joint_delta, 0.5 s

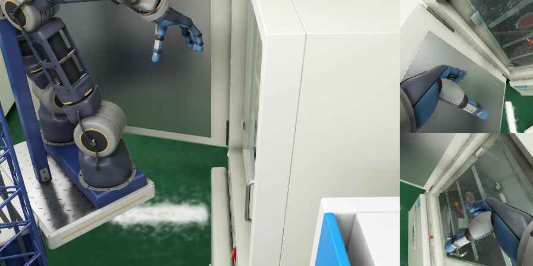R joints 46 -23 -25 98 25 90 -67, 310 -342 1492, 0 0 -100, 100 0 0, 81, tips 13 -10 103, 18 89 104, 3 90 105, -11 90 102. L joints 1 -20 28 87 -7 78 28, 459 -42 1535, 0 0 -100, -100 0 0, 81, tips 13 10 103, 18 -89 104, 3 -89 105, -11 -90 102. Torso joints 686. Camera -247 -1141 1952, 50 65 -57, 78 -62 -2

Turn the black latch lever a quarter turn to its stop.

R504562380495550451442500 L500500500500500500500500
